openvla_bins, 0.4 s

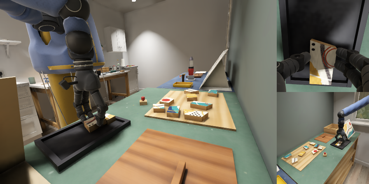R -166 97 464, 7 97 25, -80 -9 59, 52, tips 0 -38 177, 15 37 178, -15 36 178. Camera 242, -7 -97 -25

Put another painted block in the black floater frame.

129 133 130 128 128 128 63 128 128 128 128 128 128 128 128 128
